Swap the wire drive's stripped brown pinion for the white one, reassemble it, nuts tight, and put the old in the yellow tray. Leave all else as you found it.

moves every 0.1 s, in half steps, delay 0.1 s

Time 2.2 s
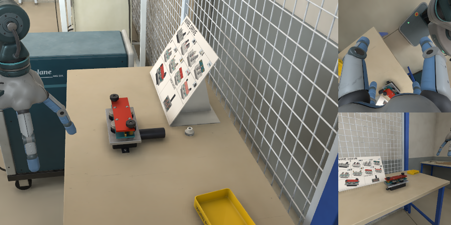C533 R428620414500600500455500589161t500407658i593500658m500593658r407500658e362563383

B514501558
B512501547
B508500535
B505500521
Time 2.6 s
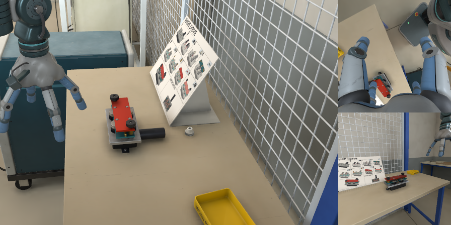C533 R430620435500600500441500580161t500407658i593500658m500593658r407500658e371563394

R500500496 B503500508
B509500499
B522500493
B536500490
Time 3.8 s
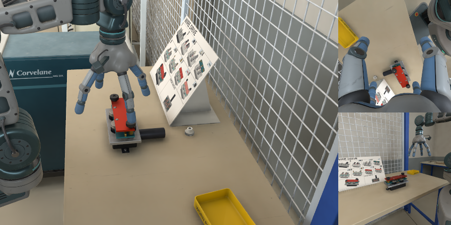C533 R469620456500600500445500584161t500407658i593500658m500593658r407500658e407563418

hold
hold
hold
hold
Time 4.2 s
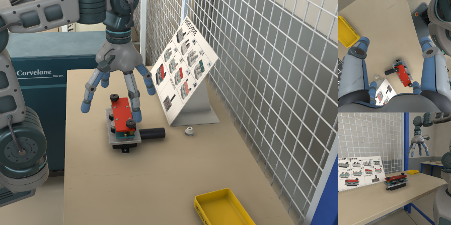C533 R471619456500600500446500584161t500407658i593500658m500593658r407500658e410563420

hold
hold
R498504513500504500500t500511500i490500500m500490500r510500500
R496510528500510500500t500512500i488500500m500488500r512500500e498504515
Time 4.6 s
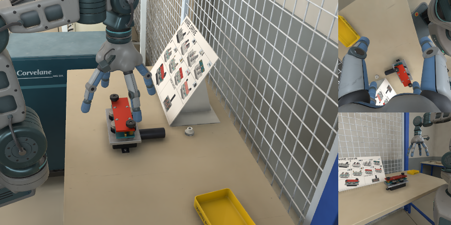C533 R471620457500600500446500584161t500407658i593500658m500593658r407500658e410563420

R491518547500518500500t500511500i489500500m500489500r511500500e501504521
R488520563500524500500t500510499i490500499m500490499r510500499e509502523
R488522565500526500500t500511500i489500500m500490500r511500500
R487524568500526500500t500511500i489500500m500489500r511500500
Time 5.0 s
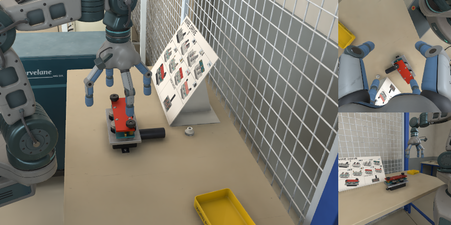C533 R470623467500600500458500591136t500423658i578500658m500578658r422500658e411564424

R486526571500528500500t500512500i489500500m500489500r511500500
R488526570500528500500t500511500i489500500m500489500r511500500
R488526570500526500500t500511500i489500500m500489500r511500500
R488524570500526500500t500512500i489500500m500489500r511500500
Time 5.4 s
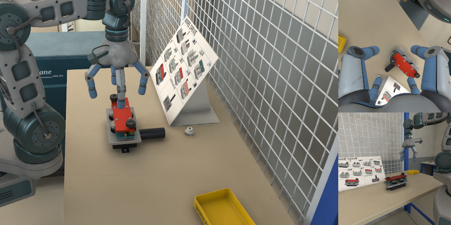C533 R467629482500600500478500598109t500438658i565500658m500566658r435500658e415563430

R487524568500526500500t500512500i489500500m500489500r511500500
R489524567502526499500t500512500i488500500m500488500r512500500
R487526568502526499500t500512500i488500500m500488500r512500500
R488526570502526499500t500511500i488500500m500488500r512500500
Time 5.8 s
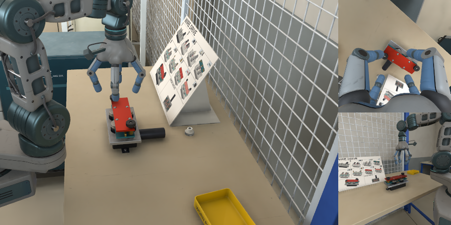C533 R464634496500600499497501600082t500452658i552500658m500553658r448500658e420563438

R488524570502526499500t500506500i488500500m500488500r512500500
R488524570500528500500t500504500i494500500m500494500r506500500
R487524568501528502500i498500499m500498499r502500499
R488526570503526501500t500506499i493500498m500493498r507500498
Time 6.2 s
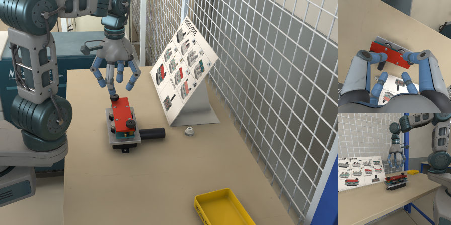C533 R461640511500600499517501598061t500461658i541500658m500541658r459500658e424563449

R489524567502526499500t500501500i498500500m500497500r502500500
R489522564502524499500t500499500
R490518550502520499500
R494512534502512499500
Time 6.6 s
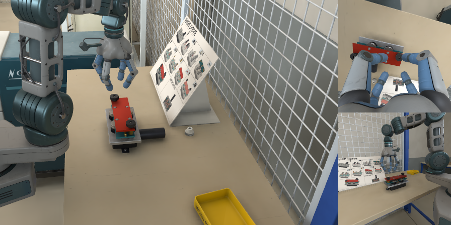C533 R459645525500600500535500594057t500462658i539500658m500538658r461500658e427563461

R498506515500506500500
hold
R500500500
hold
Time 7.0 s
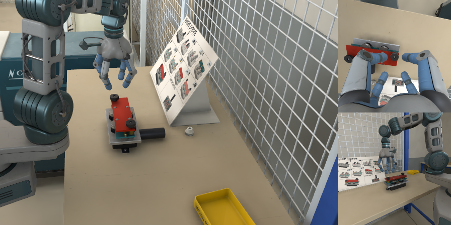C533 R459646528500600499539501592058t500462658i539500658m500538658r461500658e427564466

hold
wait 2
R497514499
R496528498
R497540499
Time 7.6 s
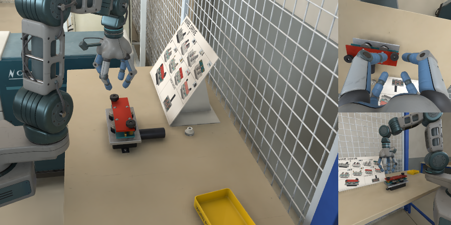C533 R458647528500600500539500592058t500462658i539500658m500538658r461500658e428564466

R497546499
R497544499
R497536499
R500524500
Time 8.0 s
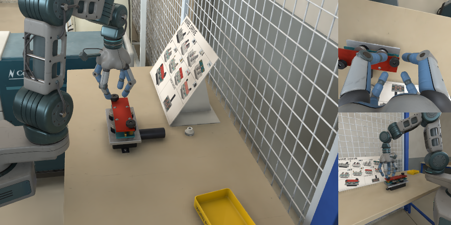C533 R458656528500600499539501592058t500461658i539500658m500538658r461500658e429564468

R500516500
R500512500
R500512500
hold
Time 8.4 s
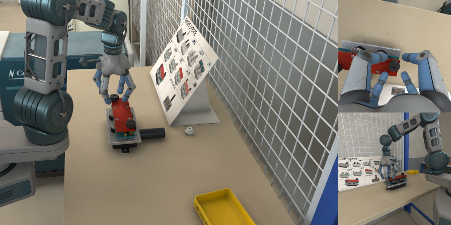C533 R458660528500600500539500592058t500461658i539500658m500538658r461500658e429565469

hold
hold
R500502500
R500506500
hold
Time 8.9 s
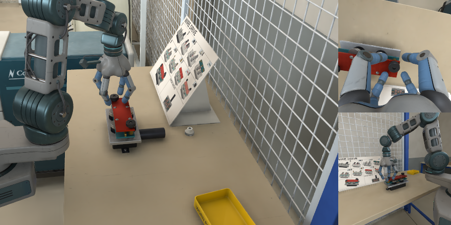C533 R458661528500600500539500592058t500461658i539500658m500538658r461500658e430565470

hold
R499498498
R499492498501508502500
R500492500501546502500
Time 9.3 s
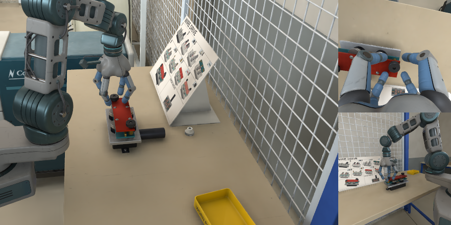C533 R458661528500600499539500592058t500461658i539500658m500538658r461500657e429565469

R500496500500588500500
R500500500500610500500
R500500500500614500500
R500500500500614500500e498500501
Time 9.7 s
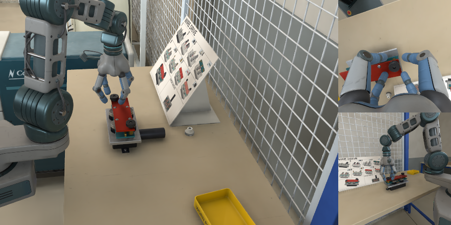C533 R458660528500600500580500560058t500461658i539500658m500538658r461500658e428564470

R500500500500614500500
R500500500500614500500
R500498500500614500500
R500500500500614500500
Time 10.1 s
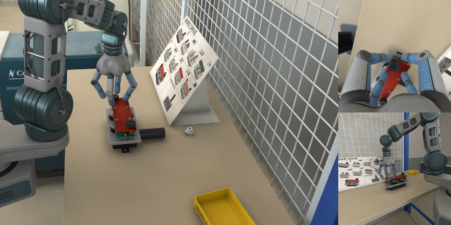C533 R458660528500600500598500481058t500461658i539500658m500538658r461500658e427564470

R500500500500614500500
R500500500500612500500
R500500500499606498500
R500500500499568498500
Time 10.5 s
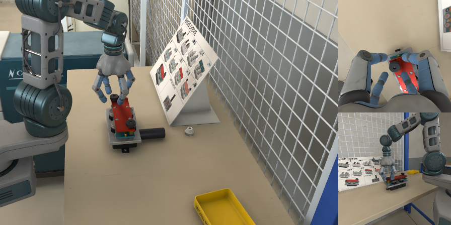C533 R458660528499600500552500415058t500461658i539500658m500538658r461500658e425564472

R500500500500526500500
hold
hold
hold
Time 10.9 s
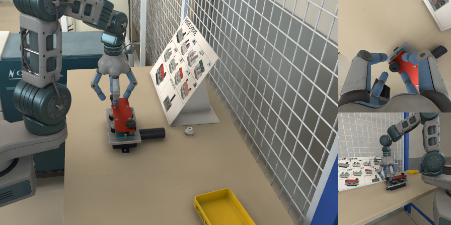C533 R458660528500600500523500403058t500461658i539500658m500538658r461500658e423563473

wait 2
R499500498
R499502498t500505500i494500500m500494500r506500500
hold
Rt500505500i494500500m500494500r506500500
Rt500505500i494500500m500494500r506500500
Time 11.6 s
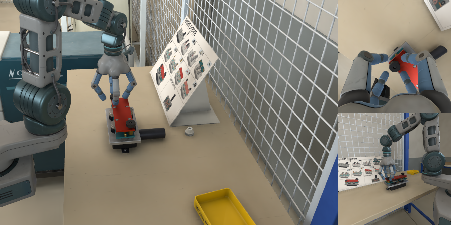C533 R458660528500600500524500403051t500465658i535500658m500535658r465500658e423563473

Rt500505500i494500500m500494500r506500500
Rt500505500i494500500m500494500r506500500
Rt500505500i494500500m500494500r506500500
Rt500505500i494500500m500494500r506500500
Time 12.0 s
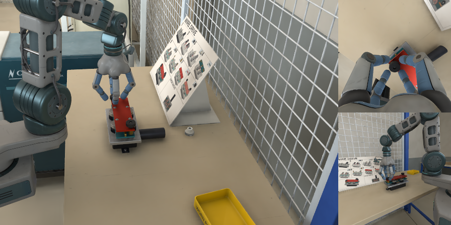C533 R458660528500600500524500403040t500470658i529500658m500529658r471500658e423563473

Rt500505500i494500500m500494500r506500500
Rt500505500i494500500m500494500r506500500
Rt500505500i497500500m500499500r501500500
Rt500506498i490500496m500490496r510500496
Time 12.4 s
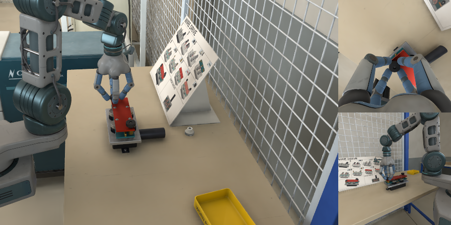C533 R458660528500600500524500403028t500476658i523500658m500523658r477500658e423563473

Rt500518490i472500483m500471483r529500483
Rt500528481i457500468m500456467r544500468
R500500500500492500500t500531478i454500462m500452461r547500462
R500498500500456500500t500530480i455500464m500453462
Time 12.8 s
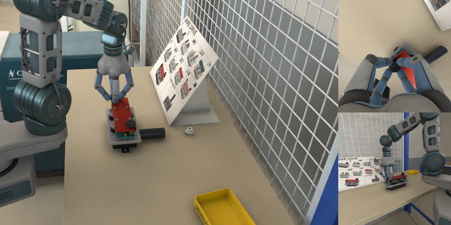C533 R458661528500600500525500403023t500480656i521500657m500521658r479500657e424563473

R500498500500416500500t500529481
R500498500500394500500
R500498500501390502500
R502498499501390502500
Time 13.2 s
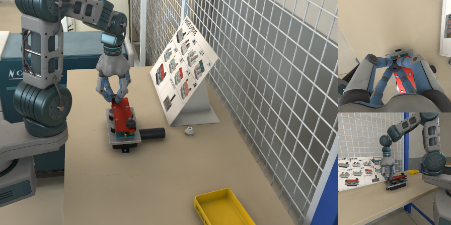C533 R458661528500600499575499434022t500480656i520500657m500521657r479500657e425564472

R502498499501392502500e515502486
R500498500500392500500
R500498500501390502500
R500498500501390502500
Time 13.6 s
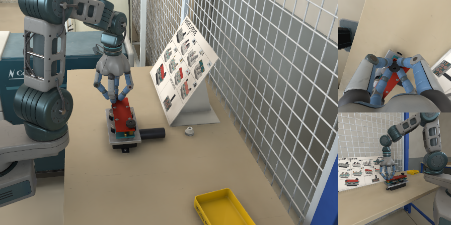C533 R458660528500600499600500508022t500480656i520500657m500521657r479500657e427564470

R500498500501390502500
R500498500500390500500
R500498500500390500500
R501498502500392500500
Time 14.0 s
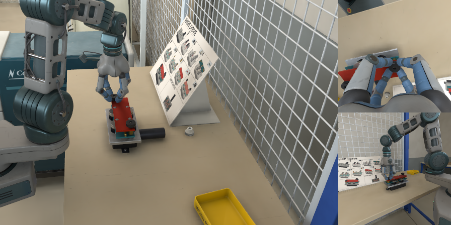C533 R458660528500600500564500577022t500480656i520500657m500521657r479500657e429564469

R501498502498392501500
R501498502498390501500
R501498502500390500500
R500498500500390500500
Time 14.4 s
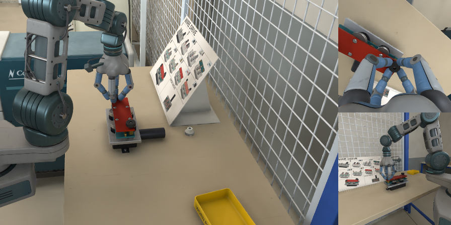C533 R458660528500600500500500600022t500480656i520500657m500521657r479500657e430565468

R501498502500390500500
R501498502500390500500
R500498500500392500500
R500498500500392500500
